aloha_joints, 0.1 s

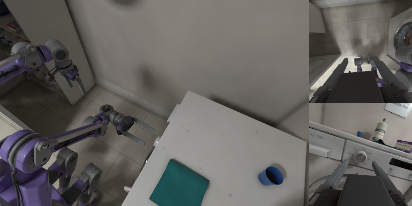R joints -5 14 124 -90 95 92, 405 -378 777, 0 -100 0, -98 0 21, 75. L joints -18 1 72 -4 77 18, 426 52 831, 0 0 -100, 0 -100 0, 80. Torso joints 27. Camera 123 -547 1527, 51 26 -82, 49 -87 3
[-0.310, 0.024, 1.253, -0.075, 1.340, 0.318, 1.00, -0.083, 0.238, 2.173, -1.568, 1.655, 1.605, 0.94, 0.027]

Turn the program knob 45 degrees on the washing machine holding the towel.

[-0.310, 0.024, 1.253, -0.074, 1.340, 0.318, 1.00, -0.028, 0.233, 2.174, -1.568, 1.600, 1.605, 0.90, 0.027]
